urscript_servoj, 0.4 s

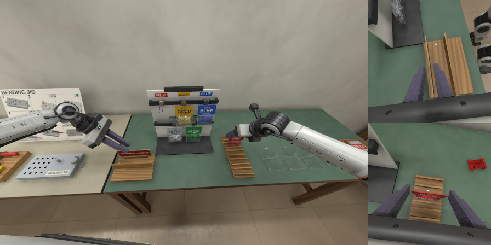R joints 59 47 -71 100 -132 65 45, 586 -219 862, 51 8 -86, 16 -99 0, 93. L joints 65 73 -82 93 -67 62 -72, 449 321 863, 8 -51 -86, -99 -16 0, 22. Torso joints 386. Base. Head 7 45. Camera 151 10 1358, 71 8 -70, 12 -99 0
servoj([1.0286, 0.8229, -1.2479, 1.7374, -2.3088, 1.1405, 0.7849]) # right
rq_move(70) # right
servoj([1.1409, 1.2802, -1.4353, 1.6179, -1.1728, 1.0798, -1.2644]) # left
rq_move(212) # left
set_torso([0.386])
set_base([0.000, 0.000, 0.0000])
set_head([0.1168, 0.7785])

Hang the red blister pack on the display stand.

servoj([1.0144, 0.8184, -1.2524, 1.7277, -2.3241, 1.1234, 0.7879]) # right
set_base([0.000, 0.000, 0.0003])
